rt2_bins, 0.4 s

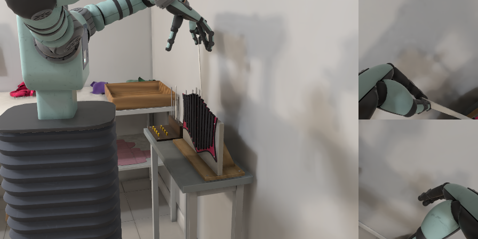R 358 -336 483, 0 0 -100, 100 0 0, 81, tips 13 -10 103, 18 89 104, 3 90 105. L 463 61 460, 9 4 -100, -97 -24 -9, 0, tips 13 -32 105, 14 -42 105, 5 -37 56. Base. Camera 201 -1249 581, 14 95 -29, 99 -15 0

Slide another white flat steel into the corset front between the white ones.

0 128 128 128 128 128 128 0 128 128 128 128 128 128 128 128 128 128 129 117 128 128 128 255 128 128 128 128 128 128 128 128 128 128 128 128
